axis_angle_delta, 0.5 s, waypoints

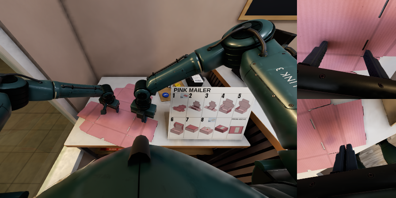R 387 0 116, -1 1 -100, -39 -92 0, 2. L 547 224 27, 22 17 -96, 35 91 24, 80. Base. Head -4 47. Camera 109 -6 574, 68 -4 -73, -6 -100 0

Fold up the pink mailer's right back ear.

right position: 1.6 0.0 -2.0; rotation: 0.16 -0.99 -0.04 0.1; gripper: 0.0
left position: -3.5 0.6 -1.6; rotation: -0.86 0.47 -0.19 10.7; gripper: 8.0
base: 0.0 0.0 0.0
